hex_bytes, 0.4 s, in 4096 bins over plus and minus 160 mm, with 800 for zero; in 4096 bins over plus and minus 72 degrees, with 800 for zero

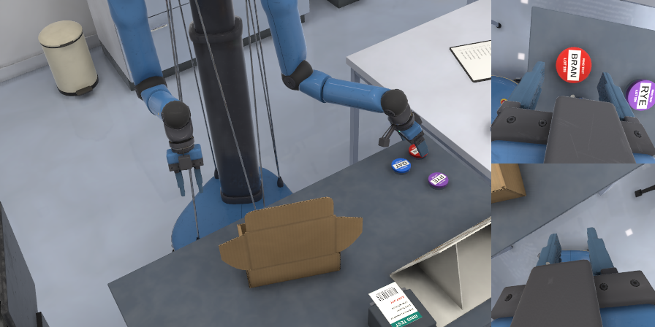R -287 1266 1221, 6 93 -37, -99 0 -15, 40. L 379 1361 1437, 36 91 19, 46 0 -89, 78. Base. Camera 1412, -7 69 72, 99 11 0

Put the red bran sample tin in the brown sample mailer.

8008008008008008009358087F197D8008008002AC800800800
